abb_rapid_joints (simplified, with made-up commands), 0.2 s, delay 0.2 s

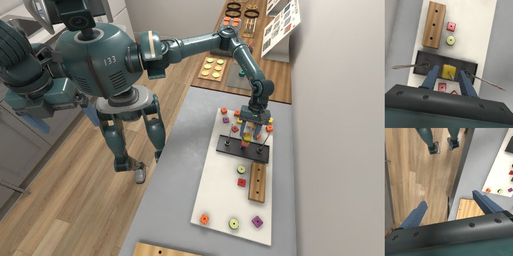R joints 139 8 -108 72 -41 97 -120, 417 -2 1292, 0 0 -100, 0 100 0, 110. L joints 83 105 -90 98 -76 65 -36, 354 553 994, 34 -16 -93, -44 -90 0, 46. Torso joints 440. Base. Camera 742 250 1659, -57 9 -81, 18 98 -1
T_ROB_R: MoveAbsJ [139.4,7.6,-108.2,72.3,-40.9,97.3,-120.3], v10, fine, tool0;
T_ROB_R: g_MoveTo 110.0;
T_ROB_L: MoveAbsJ [82.7,104.7,-89.7,98.3,-76.4,64.9,-36.4], v10, fine, tool0;
T_ROB_L: g_MoveTo 46.5;
Set_torso [440.4];
Set_base [0.0,0.0,0.0];

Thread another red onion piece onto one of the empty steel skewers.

T_ROB_R: MoveAbsJ [139.4,7.6,-108.2,72.2,-40.9,97.3,-120.3], v10, fine, tool0;
T_ROB_L: MoveAbsJ [87.1,103.7,-88.1,99.2,-79.0,68.6,-28.3], v150, fine, tool0;
Set_base [0.0,-0.2,0.0];
